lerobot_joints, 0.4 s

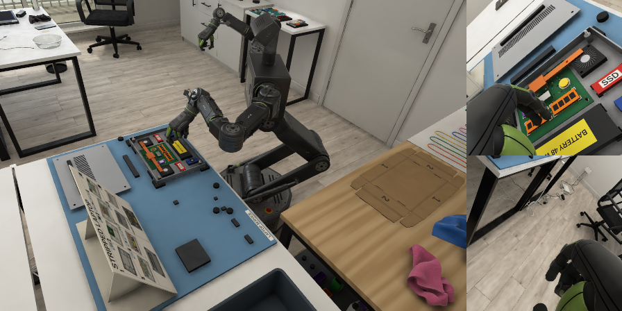R joints 99 105 -71 103 118 -88 -36, 303 -478 206, 0 0 -100, 76 64 0, 17, tips 17 24 107, 17 70 108, 7 43 74, -10 40 66, -21 39 59. L joints 87 59 -85 130 54 -98 96, 435 247 81, 0 0 -100, -87 -48 0, 54, tips 15 -12 124, 24 -80 125, 7 -81 125, -10 -41 59, -22 -40 54. Torso joints 259. Base. Camera 333 1417 954, -10 -76 -64, -99 7 7
{"right_j1.pos": 99.0, "right_j2.pos": 105.1, "right_j3.pos": -70.7, "right_j4.pos": 103.0, "right_j5.pos": 117.9, "right_j6.pos": -88.4, "right_j7.pos": -35.8, "right_grip.pos": 18, "right_thumb_x.pos": 17.0, "right_thumb_y.pos": 24.4, "right_thumb_z.pos": 106.6, "right_index_x.pos": 16.9, "right_index_y.pos": 69.5, "right_index_z.pos": 107.7, "right_middle_x.pos": 6.5, "right_middle_y.pos": 43.4, "right_middle_z.pos": 74.4, "right_ring_x.pos": -9.6, "right_ring_y.pos": 40.0, "right_ring_z.pos": 65.5, "right_little_x.pos": -21.4, "right_little_y.pos": 39.2, "right_little_z.pos": 59.3, "left_j1.pos": 87.2, "left_j2.pos": 58.9, "left_j3.pos": -84.9, "left_j4.pos": 129.7, "left_j5.pos": 53.9, "left_j6.pos": -98.2, "left_j7.pos": 96.1, "left_grip.pos": 56, "left_thumb_x.pos": 14.9, "left_thumb_y.pos": -12.2, "left_thumb_z.pos": 124.2, "left_index_x.pos": 23.9, "left_index_y.pos": -80.3, "left_index_z.pos": 125.1, "left_middle_x.pos": 6.5, "left_middle_y.pos": -81.1, "left_middle_z.pos": 125.2, "left_ring_x.pos": -10.2, "left_ring_y.pos": -41.3, "left_ring_z.pos": 59.4, "left_little_x.pos": -21.6, "left_little_y.pos": -39.8, "left_little_z.pos": 54.4, "t1.pos": 259.2, "forward.pos": 0.0, "left.pos": 0.0, "turn_left.pos": 0.0}

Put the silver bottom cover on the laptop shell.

{"right_j1.pos": 99.0, "right_j2.pos": 105.1, "right_j3.pos": -70.7, "right_j4.pos": 103.0, "right_j5.pos": 117.9, "right_j6.pos": -88.4, "right_j7.pos": -35.8, "right_grip.pos": 18, "right_thumb_x.pos": 16.6, "right_thumb_y.pos": 24.2, "right_thumb_z.pos": 107.2, "right_index_x.pos": 17.7, "right_index_y.pos": 68.9, "right_index_z.pos": 107.8, "right_middle_x.pos": 6.5, "right_middle_y.pos": 43.3, "right_middle_z.pos": 73.6, "right_ring_x.pos": -9.7, "right_ring_y.pos": 40.0, "right_ring_z.pos": 64.9, "right_little_x.pos": -20.8, "right_little_y.pos": 39.3, "right_little_z.pos": 58.6, "left_j1.pos": 87.4, "left_j2.pos": 58.8, "left_j3.pos": -84.6, "left_j4.pos": 129.6, "left_j5.pos": 54.3, "left_j6.pos": -98.5, "left_j7.pos": 95.8, "left_grip.pos": 55, "left_thumb_x.pos": 14.9, "left_thumb_y.pos": -13.0, "left_thumb_z.pos": 124.2, "left_index_x.pos": 23.8, "left_index_y.pos": -81.0, "left_index_z.pos": 125.1, "left_middle_x.pos": 6.5, "left_middle_y.pos": -81.1, "left_middle_z.pos": 125.3, "left_ring_x.pos": -10.2, "left_ring_y.pos": -40.2, "left_ring_z.pos": 65.3, "left_little_x.pos": -21.1, "left_little_y.pos": -39.7, "left_little_z.pos": 58.5, "t1.pos": 259.2, "forward.pos": 0.0, "left.pos": -0.1, "turn_left.pos": 0.0}
